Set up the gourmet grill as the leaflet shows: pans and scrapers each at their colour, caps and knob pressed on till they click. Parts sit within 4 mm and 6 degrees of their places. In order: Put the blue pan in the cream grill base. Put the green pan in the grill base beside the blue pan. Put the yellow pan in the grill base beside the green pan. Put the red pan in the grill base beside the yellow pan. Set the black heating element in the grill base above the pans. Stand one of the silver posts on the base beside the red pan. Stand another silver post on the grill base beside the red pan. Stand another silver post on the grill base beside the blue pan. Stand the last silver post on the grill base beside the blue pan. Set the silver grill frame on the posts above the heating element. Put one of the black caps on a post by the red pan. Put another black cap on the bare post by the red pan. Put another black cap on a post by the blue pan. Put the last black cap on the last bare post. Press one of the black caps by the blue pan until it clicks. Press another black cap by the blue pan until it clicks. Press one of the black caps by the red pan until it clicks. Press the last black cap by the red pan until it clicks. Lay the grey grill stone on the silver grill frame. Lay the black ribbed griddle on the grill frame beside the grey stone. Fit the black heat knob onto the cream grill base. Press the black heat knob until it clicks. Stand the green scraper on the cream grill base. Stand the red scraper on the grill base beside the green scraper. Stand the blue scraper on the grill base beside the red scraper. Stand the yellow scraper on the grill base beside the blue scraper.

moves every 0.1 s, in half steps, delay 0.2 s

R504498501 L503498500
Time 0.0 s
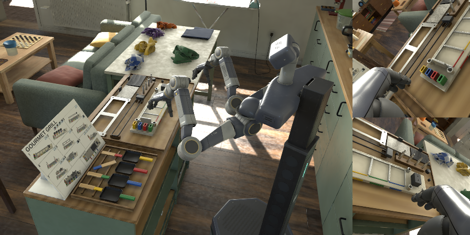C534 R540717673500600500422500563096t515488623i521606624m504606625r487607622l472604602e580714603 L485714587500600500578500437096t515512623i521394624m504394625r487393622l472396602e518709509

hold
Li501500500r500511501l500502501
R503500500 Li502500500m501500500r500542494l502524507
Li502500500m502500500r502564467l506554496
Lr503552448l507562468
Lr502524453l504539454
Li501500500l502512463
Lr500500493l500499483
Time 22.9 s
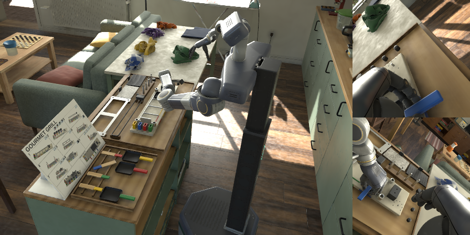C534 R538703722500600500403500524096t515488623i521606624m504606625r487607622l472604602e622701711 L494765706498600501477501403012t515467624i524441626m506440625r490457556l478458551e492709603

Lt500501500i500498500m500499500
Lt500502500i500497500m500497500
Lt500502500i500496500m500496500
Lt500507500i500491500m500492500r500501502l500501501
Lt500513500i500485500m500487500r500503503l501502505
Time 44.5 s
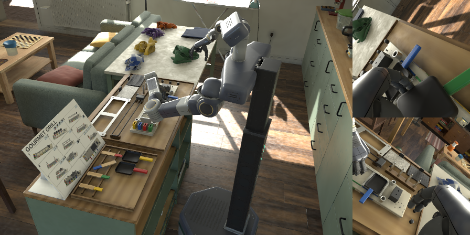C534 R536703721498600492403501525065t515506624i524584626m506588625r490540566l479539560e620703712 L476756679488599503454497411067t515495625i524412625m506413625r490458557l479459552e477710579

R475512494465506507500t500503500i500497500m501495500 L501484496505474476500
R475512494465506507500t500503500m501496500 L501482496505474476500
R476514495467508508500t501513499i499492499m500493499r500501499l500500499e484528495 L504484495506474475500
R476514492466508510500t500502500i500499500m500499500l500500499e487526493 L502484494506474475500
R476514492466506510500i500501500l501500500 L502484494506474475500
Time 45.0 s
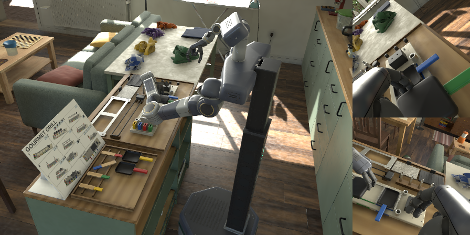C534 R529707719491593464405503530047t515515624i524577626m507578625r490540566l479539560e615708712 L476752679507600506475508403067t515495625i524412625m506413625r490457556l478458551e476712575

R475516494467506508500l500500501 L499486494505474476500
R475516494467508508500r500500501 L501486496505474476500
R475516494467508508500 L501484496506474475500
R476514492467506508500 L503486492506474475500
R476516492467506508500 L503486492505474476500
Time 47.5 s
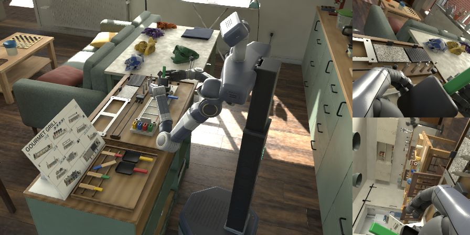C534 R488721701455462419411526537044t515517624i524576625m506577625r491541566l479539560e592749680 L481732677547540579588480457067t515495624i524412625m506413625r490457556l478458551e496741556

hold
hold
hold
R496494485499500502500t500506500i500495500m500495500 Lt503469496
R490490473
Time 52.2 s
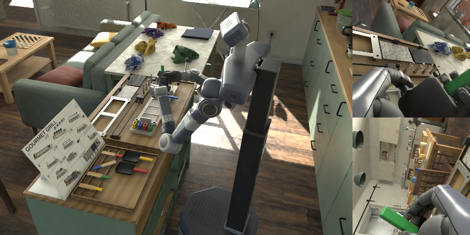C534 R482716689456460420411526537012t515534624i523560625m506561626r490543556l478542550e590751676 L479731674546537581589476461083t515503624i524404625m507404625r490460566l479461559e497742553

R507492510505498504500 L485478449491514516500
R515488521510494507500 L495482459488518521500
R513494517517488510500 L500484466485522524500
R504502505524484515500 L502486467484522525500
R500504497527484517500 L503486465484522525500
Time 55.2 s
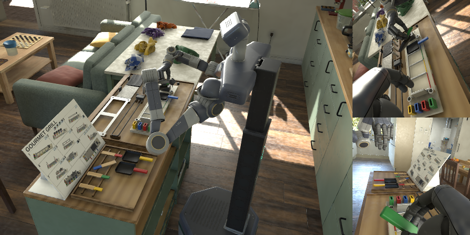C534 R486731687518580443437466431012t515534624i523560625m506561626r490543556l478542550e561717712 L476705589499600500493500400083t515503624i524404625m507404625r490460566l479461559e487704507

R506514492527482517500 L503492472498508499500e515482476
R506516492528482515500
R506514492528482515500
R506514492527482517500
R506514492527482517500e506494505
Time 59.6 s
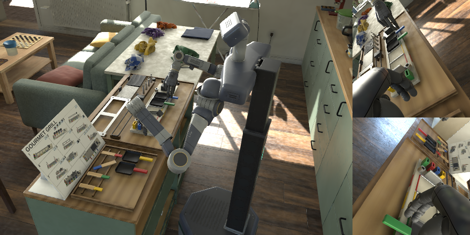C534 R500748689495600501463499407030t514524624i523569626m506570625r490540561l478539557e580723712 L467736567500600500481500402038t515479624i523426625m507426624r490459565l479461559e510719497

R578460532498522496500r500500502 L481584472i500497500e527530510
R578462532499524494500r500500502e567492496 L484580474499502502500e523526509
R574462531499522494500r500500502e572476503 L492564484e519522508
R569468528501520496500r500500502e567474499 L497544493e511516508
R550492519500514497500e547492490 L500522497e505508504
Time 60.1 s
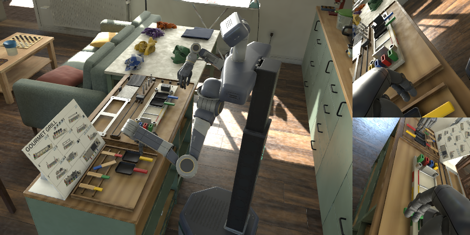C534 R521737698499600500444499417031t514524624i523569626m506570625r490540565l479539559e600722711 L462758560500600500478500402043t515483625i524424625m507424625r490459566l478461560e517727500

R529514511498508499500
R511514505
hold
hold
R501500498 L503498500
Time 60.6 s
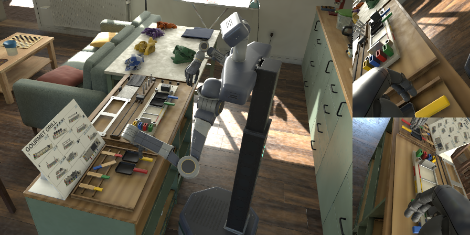C534 R529737702500600500437500422031t514524624i523569626m506570625r490540566l479539559e607722708 L462761560500600500478500402044t515483625i524424625m507424625r490459566l478461560e518728500

L503502500t500495500i500504500m500504500
L503518500502502501500t500494500m500505500
L503534500t500494500i500504500m500505500
L501538498t500495500i500504500m500505500
L501534498i500504500
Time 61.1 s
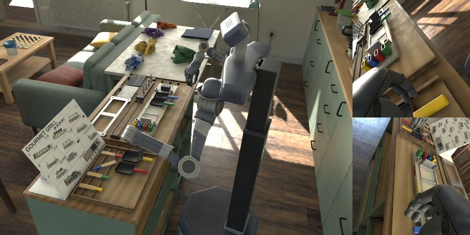C534 R529737701500600500438500422031t514524624i523569626m506570625r490540566l479539559e607722708 L462765560499600500477500403034t515477625i524427625m507429625r490459566l478461560e519730501

L503520500t500499500i500500501m500501500
Lt500492498i500503500m500504499r500500499l501500499
Lt500499500i500502500m500501500r500500501l501500500
hold
Lt500499501i500504500m500503501r500500501
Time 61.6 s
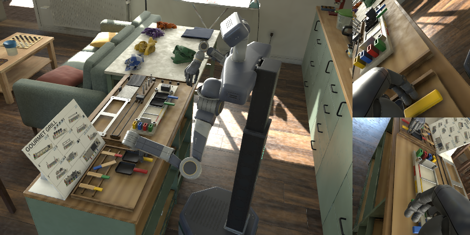C534 R529737701500600500438500422031t514524624i523569626m506570625r490540566l479539559e607722708 L462770560499600501477500403023t515471624i524432625m507434625r490459565l479461559e520732503

Lt500496500i500505500m500505500
Lt500495500i500505500m500505500
Lt500495500i500505500m500506500
Lt500495500i500505500m500506500
Lt500500499i500505500m500500499
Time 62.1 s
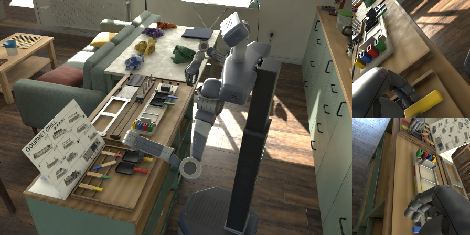C534 R529737701500600500438500422031t514524624i523569626m506570625r490540566l479539559e607722708 L462770560499600501477500403016t515469625i524437626m507438626r490459566l479461560e520732503

Lt500493498i500503499m499504498
Lt502480493i499507497m499509495r500500497l500500498
Lt503469488i498512495m499514494
Lt504468486i497514494m499515493l500500497
Lr500500497l501500497
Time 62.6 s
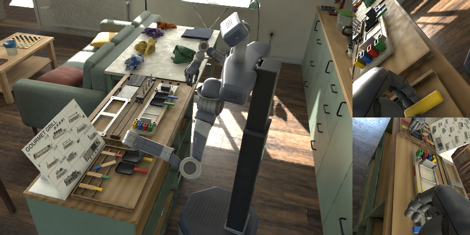C534 R528737701500600500438500422031t514524624i523569626m506570625r490540566l479539559e607722708 L462770560499600501477500403013t515467624i524440625m506439625r490459564l479461558e520732503

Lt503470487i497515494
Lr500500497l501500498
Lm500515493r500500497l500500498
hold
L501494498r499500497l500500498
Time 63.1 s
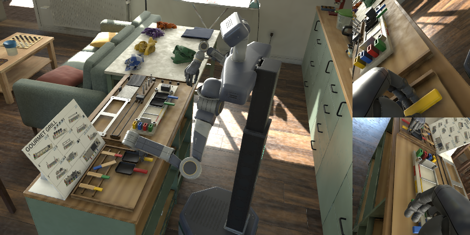C534 R529737701500600500438500422031t514524624i523569626m506570625r490540566l479539559e607722708 L462770560499600501477500403012t515467624i523439625m506440625r491460560l479461555e520732503

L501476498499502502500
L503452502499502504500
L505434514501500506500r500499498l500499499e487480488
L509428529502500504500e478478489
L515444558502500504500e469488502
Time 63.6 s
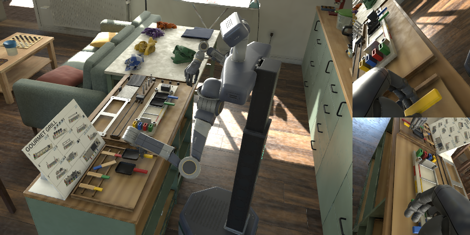C534 R528737701500600500438500422031t514524624i523569626m506570625r490540566l479539559e607722708 L462761561497600500477500403012t515467624i523439625m507440625r490460558l479460553e519729501

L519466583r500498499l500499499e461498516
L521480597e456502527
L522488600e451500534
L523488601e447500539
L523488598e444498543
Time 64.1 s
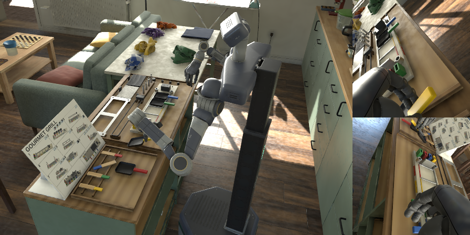C534 R528737702500600500438500422031t514524624i523569626m506570625r490540566l479539559e607722708 L467752584495600501477500403012t515467624i523439625m507440625r490458556l478459551e508727505

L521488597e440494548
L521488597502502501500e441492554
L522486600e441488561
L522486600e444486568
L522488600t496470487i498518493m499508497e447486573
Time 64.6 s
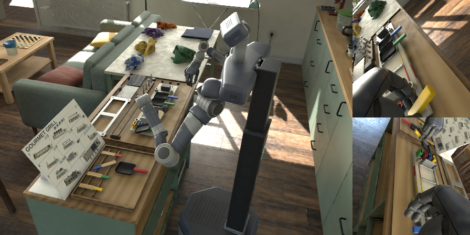C534 R528737701500600500438500422031t514524624i523569626m506570625r490540566l479539559e607722708 L473748611495600501476499403011t520467624i523438626m506444624r490458556l478459551e491725520

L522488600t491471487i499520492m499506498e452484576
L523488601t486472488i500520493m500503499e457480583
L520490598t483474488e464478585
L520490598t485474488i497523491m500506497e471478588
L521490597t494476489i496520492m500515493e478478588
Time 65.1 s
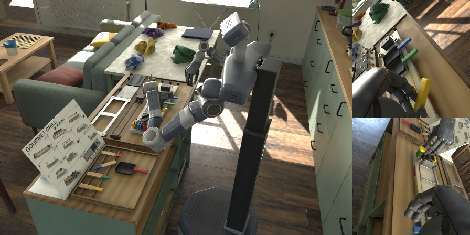C534 R529737702500600500438500422031t514524624i523569626m506570625r490540566l479539559e607722708 L479745639495600500476499403010t518463623i525436626m506440626r490458556l478459551e478719542

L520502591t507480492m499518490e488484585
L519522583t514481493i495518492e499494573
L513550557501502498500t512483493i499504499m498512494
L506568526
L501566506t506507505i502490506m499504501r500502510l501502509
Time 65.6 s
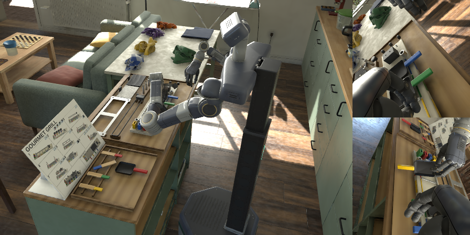C534 R529738702500600500438500422031t514524624i523569626m506570625r490540566l479539559e607722708 L484749663496600500475499403000t509452619i521455619m507444624r490458556l478459551e476716563

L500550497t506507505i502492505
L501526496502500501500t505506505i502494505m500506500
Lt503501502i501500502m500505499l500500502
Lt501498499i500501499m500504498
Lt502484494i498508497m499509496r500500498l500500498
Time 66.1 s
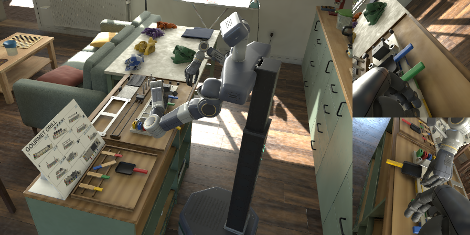C534 R529737702500600500438500422031t514524624i523569626m506570625r490540566l479539559e607722708 L484761664496600501475500403000t515458624i524446626m507447626r490460566l479461560e479722563

Lt503478491i497510496m498512494
L502484497t502485494i498505498m499506496
L505464494t500505499i501491500m500491499r499500500
L520464472501506508500t500524501i501480501m501477500r500500502l500500501
L539482442501512516500t500528501i502479500m500476500r500500502
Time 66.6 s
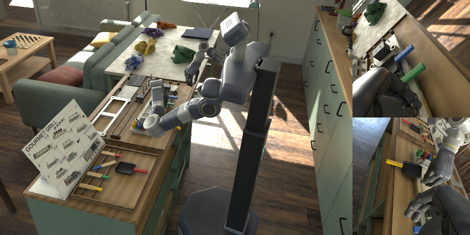C534 R529738702500600500438500422031t514524624i523569626m506570625r490540566l479539559e607722708 L484757664495600501475500403000t515455623i523447625m506447625r490460564l479461558e478720563

L553500423500514520500i500483500m500483501e507516439
L557510418502516521500e514518433
L556516419502516521500e520522435
L554520425500514520500e523522440
L540524445499512514500
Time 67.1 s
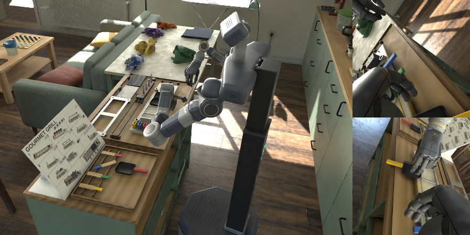C534 R529737701500600500438500422031t514524624i523569626m506570625r490540566l479539559e607722708 L496757645477597505463496407043t515482624i524424625m506424625r490460566l478461559e481725546

L522530469500506507500
L509526487
hold
hold
hold
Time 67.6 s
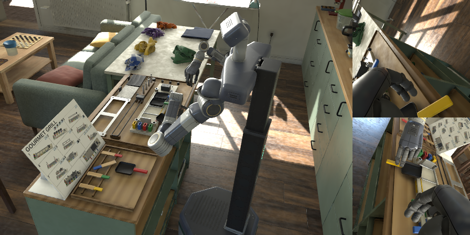C534 R529738702500600500438500422031t514524624i523569626m506570625r490540566l479539559e607722708 L502763637471595507459493409044t515483624i524424625m506424626r490460566l478461559e486729538

L502500497
hold
L500502497500502500500t500495500i500505500m500505500
L495508496499504494500
L490518497500504490500t500495500m500505500
L488524499502504487500t500496500i500505500m500505500
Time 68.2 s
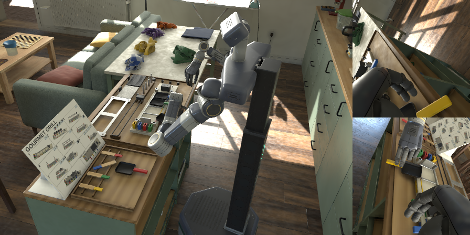C534 R529737702500600500438500422031t514524624i523569626m506570625r490540566l479539559e607722708 L502763637471596506457493410040t515481624i524426625m506426626r490460566l478461559e486729538

L491528496503502490500t500497500m500503500
L495528496502502494500t500497500
L500522497t500495500i499502500m500503499
L501512498t500501500i499500500m500501500
Lt500499500
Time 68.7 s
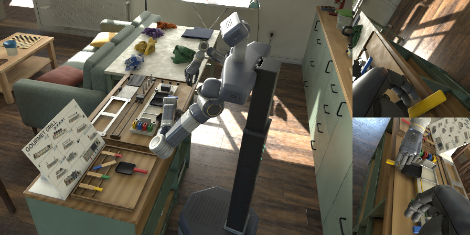C534 R529737702500600500438500422031t514524624i523569626m506570625r490540566l479539559e607722708 L500771637480598508455498411028t515475624i524432625m506432626r490460566l478461559e488730535

Lt500501500i500499500m500499500
hold
Lt500496500i501504500m500505500
Lm500505500
Lt500496500i500504500m500505500
Lt500496500i500505500m500505500
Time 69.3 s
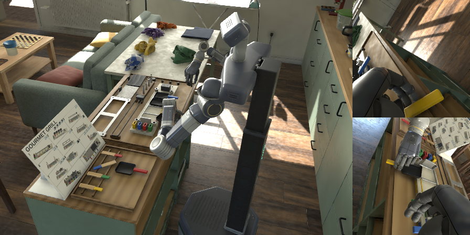C534 R529738702500600500438500422031t514524624i523569626m506570625r490540566l479539559e607722708 L500771637480598508454498411021t515472624i524435625m506436625r490460566l478461559e488731535

Lt500496500m500505500
Li500505500m500505500
Lt500501500i499505500m500500499
Li499504500m500499499
Lt500490497i499504498m500506497
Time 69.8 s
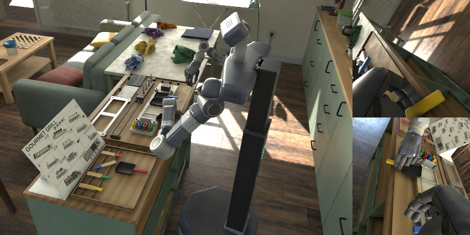C534 R529738702500600500438500422031t514524624i523569626m506570625r490540566l479539559e607722708 L500771637480598508454498411016t515470625i524439626m506440626r490460566l478461559e488731535

Lt502477492i498509496m500511495r500500497l500500498
Lt503467487i498514494m499516493l501500497
Lr500500497
Lr500500497l501499498
Lr500500497l501499498
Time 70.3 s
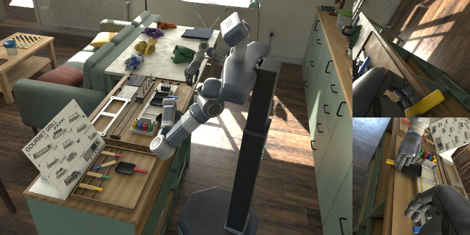C534 R529738702500600500438500422031t514524624i523569626m506570625r490540566l479539559e607722708 L500771637480598508455498411012t515468624i524440625m506441625r490460563l479461556e488731535

Ll500500498
Lr500500497l500500498
hold
L501494498r500499497l500499498
L501472498
L495450506500500497500
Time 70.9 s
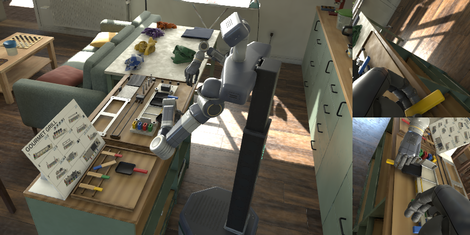C534 R529738702500600500438500422031t514524624i523569626m506570625r490540566l479539559e607722708 L500771637480598508455498411012t515468624i525440625m506441625r490460559l479460553e488731535

L481444530499494492500m499516492r499499499l500499499
L465450556499490484500e459468560
L452462574498486479500e463468572
L445474583498484476500r500499499e474472577
L445482583499484474500e483476579
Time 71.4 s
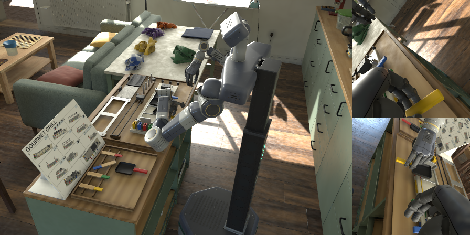C534 R529738702500600500438500422031t514524624i523569626m506570625r490540566l479539559e607722708 L493759648491599505461501408012t515468624i525441625m505441625r490458557l478458552e480724547

L451492571501484478500e491482567
L470516542501490488500
L487530518501496496500
L496520502
hold
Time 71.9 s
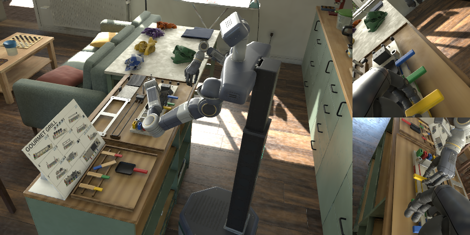C534 R529738702500600500438500422031t514524624i523569626m506570625r490540566l479539559e607722708 L483760665507600503471505404012t515468624i525441625m505441625r490458556l478458551e478720562

L501500496
hold
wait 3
L501498496
hold
hold
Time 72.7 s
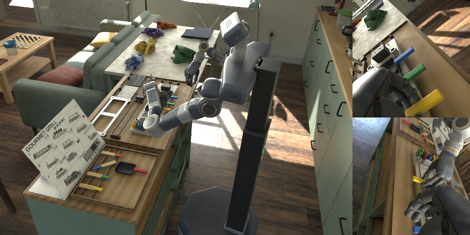C534 R529738702500600500438500422031t514524624i523569626m506570625r490540566l479539559e607722708 L483761664506600504472505404012t515468624i525441625m505441625r490458556l478458551e478721562

L501506498500498503500
L501514498500496503500
L501514498
L501512498
L501508498
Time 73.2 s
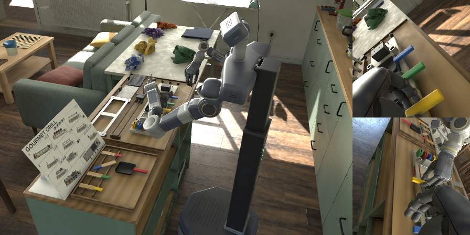C534 R529738702500600500438500422031t514524624i523569626m506570625r490540566l479539559e607722708 L482763664505600504473505404012t515468624i525441625m505441625r490458556l478458551e479722562

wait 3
Lt501484495i498507497m500508496
Lt500499500i500501500m500501500
Lt500501500i500498500m500499500
Lt500502500i501497500m500497500
Lt500503500i500496500m500496500
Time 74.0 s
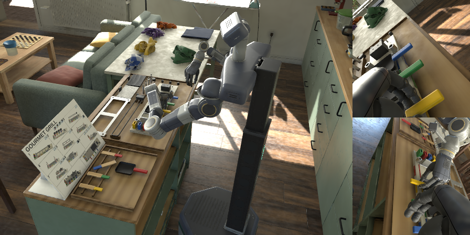C534 R529738702500600500438500422031t514524624i523569626m506570625r490540566l479539559e607722708 L482764665505600504473505404015t515470625i525439625m505440626r490458556l478458551e479723562

Lt500507500i500492500m500491500r500501502l500501501
Lt500513500i499487500m500486500r500503503l500502504
Lt500510500r500502506l500501503
Lm501493500l501502503
Lr500500503l501501505
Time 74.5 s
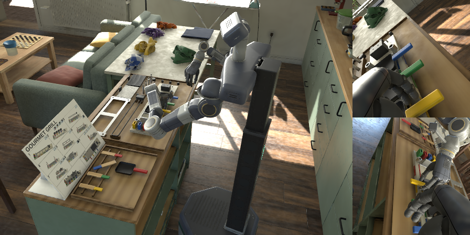C534 R529738702500600500438500422031t514524624i523569626m506570625r490540566l479539559e607722708 L482764665505600504473505404040t515481625i524426625m505426626r490460559l478460554e479723562

Li500499500r500500502
Lr500500502
Lr500500502
Lr500500502
L502484497r500500502
L502462497
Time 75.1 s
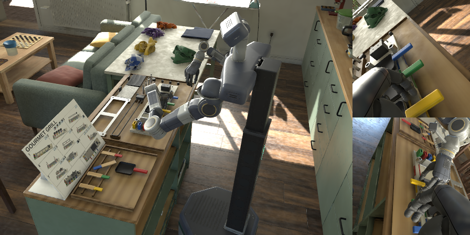C534 R529738702500600500438500422031t514524624i523569626m506570625r490540566l479539559e607722708 L482764665505600504473505404044t515483625i524424625m506424626r490460564l479461559e479723562

L498446486
L495436466e482474477
L491446441e487482453
L485474415499500502500e500502431
L483496401499498502500e514516419
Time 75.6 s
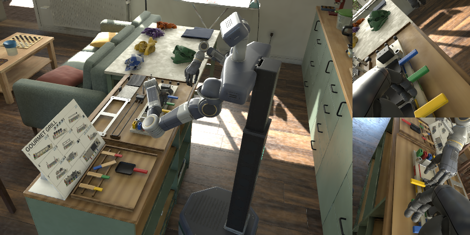C534 R529738702500600500438500422031t514524624i523569626m506570625r490540566l479539559e607722708 L482754661505600504473505404044t515483625i524424625m506424626r490460566l479461559e477719559

L482502398e521518416
L482502398
L482502398497500500500
L482502398
L482502398497500500500e540508428
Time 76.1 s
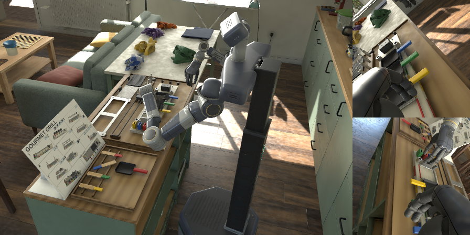C534 R529737702500600500438500422031t514524624i523569626m506570625r490540566l479539559e607722708 L476751633504600504474505403044t515483625i524424625m506424626r490460566l479461559e483723533

L482502398e542504432
L481502400499498502500e546504437
L481502400499498502500e547504442
L481502400e547500448
L481502400497500500500
